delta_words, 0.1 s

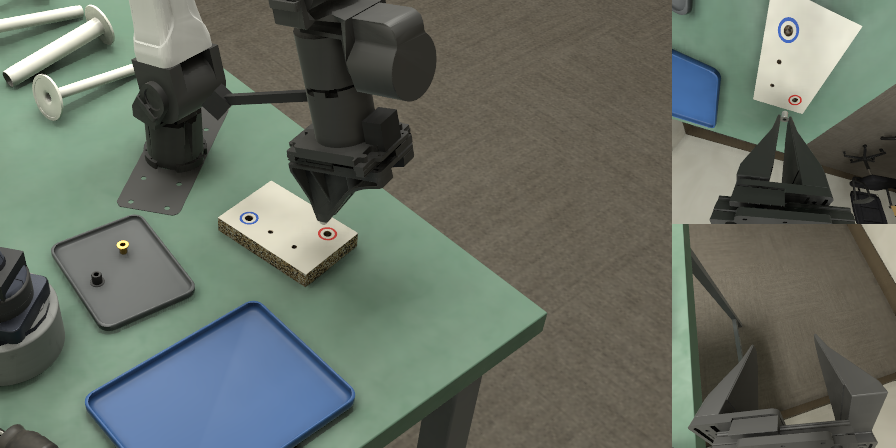R -19 593 202, 68 69 25, 55 -25 -79, 75. L 19 649 725, 22 96 -17, 55 3 84, 11. Camera 1513, 3 68 73, 100 -5 0

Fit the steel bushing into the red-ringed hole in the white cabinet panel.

L right 1 up 2 near 1 tipright 1 close 3
